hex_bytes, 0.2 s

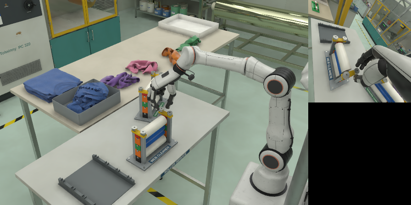R 40 887 1338, 0 100 -1, -100 0 -7, 30, tips 21 41 176, 34 92 178, 9 92 178, -14 57 94, -30 56 84. Base. Camera 1103, 0 54 84, 100 0 0

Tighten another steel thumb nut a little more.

80A81186C7E57EA7DDCED80B8227F68017D48018007DF800800800800800800800800800800
